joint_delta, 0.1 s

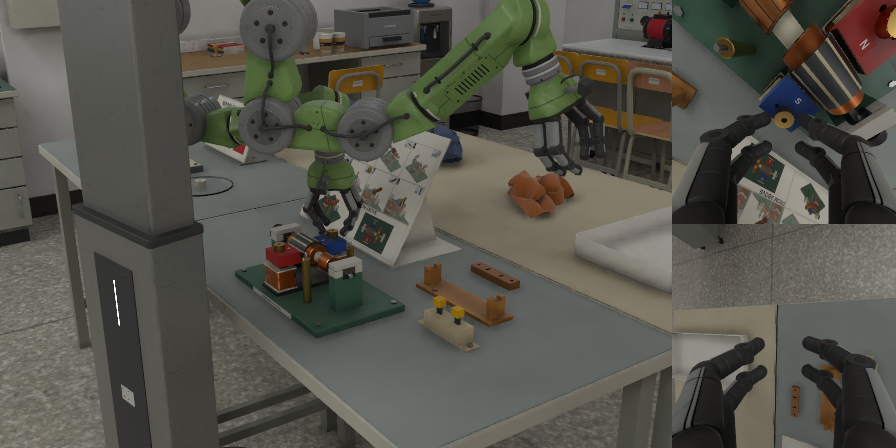R joints 55 -7 82 59 128 137 -95, 374 -614 1121, 25 -35 -90, -94 15 -32, 41, tips 19 -29 147, 18 29 147, -18 29 147, -18 -29 147. L joints -68 -29 83 50 40 -134 58, 256 -138 920, 13 8 -99, -53 85 0, 29, tips 19 22 147, 18 -22 147, -18 -22 146, -18 21 147. Torso joints 757. Base. Camera -820 -1282 1488, 65 68 -34, 72 -69 -2

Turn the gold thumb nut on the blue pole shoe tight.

R500506506493493510493501t500501500i500500500m500500500r500500500 L507519533437557444826498t500500500i500502499m500500500r500499500 T495 B500500500
